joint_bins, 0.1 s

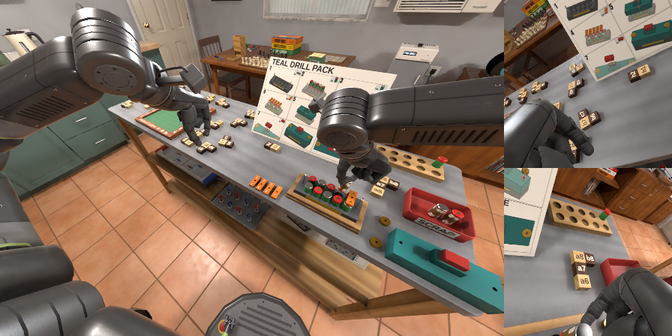R joints 128 19 -112 108 90 -99 138, 464 -110 79, 0 0 -100, 54 -84 0, 7, tips 15 31 124, 15 63 125, 7 44 64, -10 41 57, -21 40 52. L joints 125 69 -87 127 84 -87 58, 421 261 170, 0 0 -100, -100 1 0, 14, tips 15 -27 125, 15 -67 125, 6 -44 74, -10 -40 66, -21 -39 59. Torso joints 212. Base. Head 18 40. Camera 134 28 417, 64 24 -73, 31 -95 -4

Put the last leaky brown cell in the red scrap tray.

131 133 130 129 128 127 120 0 128 128 128 128 128 128 128 128 128 128 128 128 128 128 128 128 128 128 128 128 128 128 38 128 128 128 128 128 128 128 128 128 128 128 128 128 128 128 128 128 128 128 128 128
